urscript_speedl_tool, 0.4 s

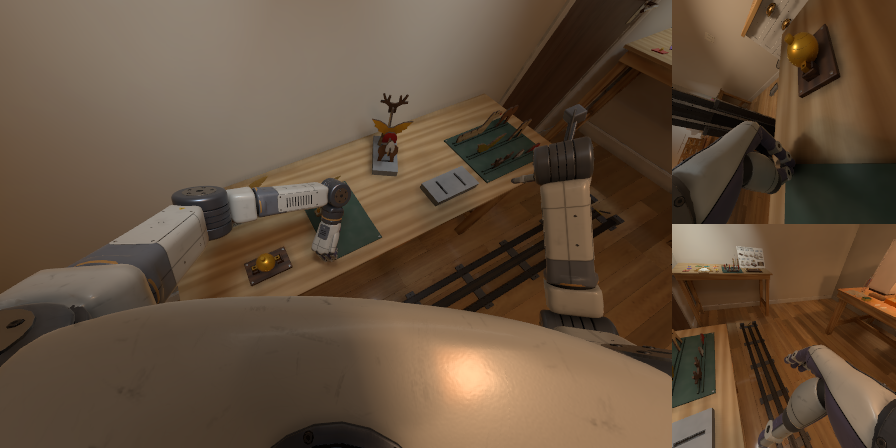R 523 460 357, 13 87 47, 96 0 -27, 96, tips 15 -12 123, 21 106 124, 4 106 125, -13 107 122, -28 104 102. L -22 703 261, 26 95 -17, 54 0 84, 0, tips 14 -41 124, 22 -49 125, 6 -44 70, -10 -40 62, -21 -40 56. Base. Head 3 62. Camera 719, 0 88 47, 100 0 0

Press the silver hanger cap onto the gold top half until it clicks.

speedl(in_tool([0.000, 0.000, 0.000, 0.00, 0.00, 0.00]), a=5) # right
rq_move(0) # right
set_thumb([0.000, 0.000, 0.000]) # right
set_index([0.000, 0.000, 0.000]) # right
set_middle([0.000, 0.000, 0.000]) # right
set_ring([0.000, 0.000, 0.000]) # right
set_little([0.000, 0.000, 0.000]) # right
speedl(in_tool([-0.002, 0.000, -0.007, 0.00, 0.00, 0.00]), a=5) # left
rq_move(255) # left
set_thumb([0.006, 0.005, 0.002]) # left
set_index([0.000, -0.005, 0.002]) # left
set_middle([0.000, 0.000, -0.007]) # left
set_ring([0.000, -0.001, -0.010]) # left
set_little([-0.001, 0.000, -0.004]) # left
set_base([0.000, 0.000, 0.000])
set_head([0.00, 0.00])
